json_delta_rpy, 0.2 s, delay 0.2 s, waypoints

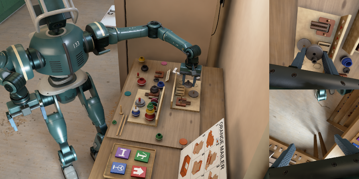R 392 -278 261, 0 0 -100, 0 100 0, 110. L 433 561 117, 0 -1 -100, -72 -69 1, 45. Base. Camera 1287 -308 1088, -65 39 -65, 53 85 -2

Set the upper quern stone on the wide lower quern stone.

{"right": {"position": {"x": 0.1, "y": 0.1, "z": 0.7}}, "left": {"position": {"x": 15.2, "y": 35.6, "z": -38.8}, "rotation": {"roll": 0.3, "pitch": -0.2, "yaw": -11.9}, "grip": 0.36}, "base": {"forward": 0.0, "left": -0.1, "turn_left": 0.0}}
